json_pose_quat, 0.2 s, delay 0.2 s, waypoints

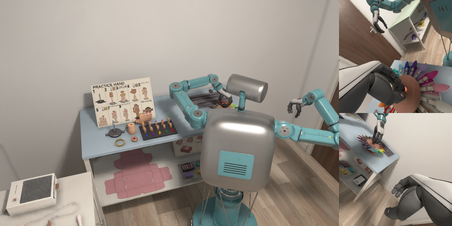R 399 -344 165, -1 0 -100, 86 51 -1, 40, tips 15 20 125, 24 75 125, 7 74 125. L 520 98 95, 1 1 -100, -2 100 1, 23, tips 17 -26 125, 24 -64 126, 7 -65 124. Base. Camera -1191 83 1221, 79 20 -58, 23 -97 -2
{"right": {"position": [0.399, -0.344, 0.165], "rotation": [0.002, -0.493, -0.870, 0.003], "gripper": 0.040, "thumb": [0.015, 0.020, 0.125], "index": [0.024, 0.075, 0.125], "middle": [0.007, 0.074, 0.125]}, "left": {"position": [0.520, 0.098, 0.095], "rotation": [0.003, -0.008, 1.000, 0.006], "gripper": 0.023, "thumb": [0.017, -0.026, 0.125], "index": [0.024, -0.064, 0.126], "middle": [0.007, -0.065, 0.124]}, "base": [0.000, 0.000, 0.000]}

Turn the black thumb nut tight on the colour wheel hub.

{"right": {"rotation": [0.000, -0.497, -0.868, 0.000], "thumb": [0.015, 0.019, 0.125], "index": [0.024, 0.074, 0.126]}, "left": {"position": [0.520, 0.097, 0.094], "rotation": [0.000, 0.402, 0.916, 0.004], "gripper": 0.009, "thumb": [0.016, -0.037, 0.122], "index": [0.023, -0.058, 0.124], "middle": [0.007, -0.062, 0.123]}, "base": [0.000, 0.001, 0.001]}
